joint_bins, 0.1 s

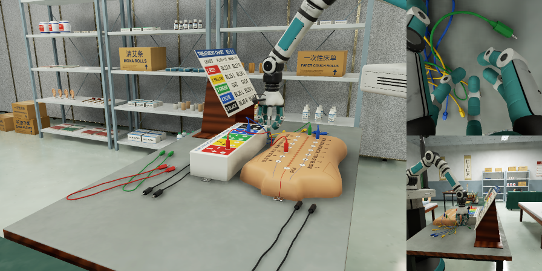R joints -28 54 90 0 36 64, 571 276 52, 0 0 -100, 81 -58 0, 74, tips 0 -93 146, 20 -6 147, 13 17 146, -13 17 147, -20 -7 147. Torso joints 767. Base. Camera -628 981 395, 91 -31 -27, -32 -95 -1

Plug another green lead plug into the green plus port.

127 129 127 128 129 95 121 128 128 128 128 128 128 128 128 128 128 128 128 128 128 128 128 128 128 128
